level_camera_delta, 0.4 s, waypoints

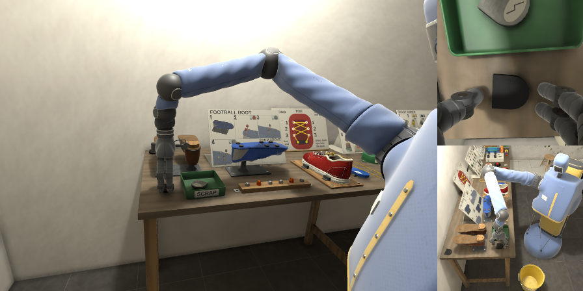R -179 395 785, 0 100 0, 17 0 -99, 75, tips 0 -49 176, 15 48 178, -15 48 178. Base. Camera 1235, 2 30 96, 100 -5 0

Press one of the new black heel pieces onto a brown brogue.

R500510500500500500492t500504500i500497500m500496500 B500500500
